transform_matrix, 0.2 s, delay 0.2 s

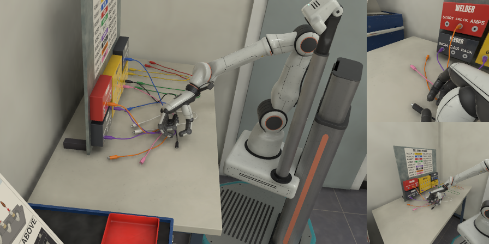R 365 317 27, -31 38 -87, 78 63 0, 8, tips 24 46 155, 25 88 157, 9 62 105, -14 57 94, -30 55 84. Base. Camera -102 1474 918, 30 -78 -55, -90 -42 11
matrix: -0.546 0.777 -0.312 0.365 0.676 0.629 0.384 0.317 0.495 -0.001 -0.869 0.027; gripper: 0.008; thumb: 0.024 0.046 0.155; index: 0.025 0.088 0.157; middle: 0.009 0.062 0.105; ring: -0.014 0.057 0.094; little: -0.030 0.055 0.084
base: 0.000 0.000 0.000

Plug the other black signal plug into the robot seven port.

matrix: -0.548 0.775 -0.314 0.359 0.674 0.632 0.383 0.323 0.495 -0.001 -0.869 0.020; gripper: 0.007; thumb: 0.024 0.046 0.154; middle: 0.009 0.062 0.106; little: -0.030 0.055 0.085
